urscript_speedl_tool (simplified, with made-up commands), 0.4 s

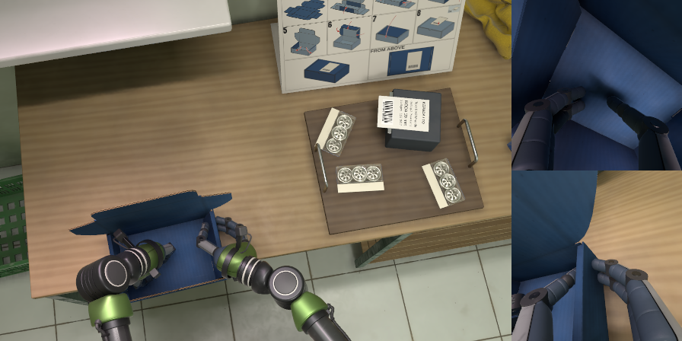R -89 1313 241, -37 59 72, 92 31 22, 14, tips 0 -27 144, 12 1 144, -12 7 146. L -229 1334 154, 1 100 1, 76 -1 66, 30, tips 0 23 145, 12 -24 146, -12 -24 147. Base. Camera 1354, 0 96 27, 100 0 0

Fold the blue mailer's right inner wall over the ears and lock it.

right: speedl(in_tool([-0.008, 0.003, 0.005, -0.24, 0.00, -0.28]), a=5)
right: rq_move(255)
right: set_thumb([0.000, 0.000, 0.000])
right: set_index([0.000, 0.003, 0.002])
right: set_middle([0.000, -0.004, -0.002])
left: speedl(in_tool([0.000, 0.000, 0.000, 0.00, 0.00, 0.00]), a=5)
left: rq_move(184)
left: set_thumb([0.000, 0.000, 0.000])
left: set_index([0.000, 0.000, 0.000])
left: set_middle([0.000, 0.003, -0.001])
set_base([0.000, 0.000, 0.000])
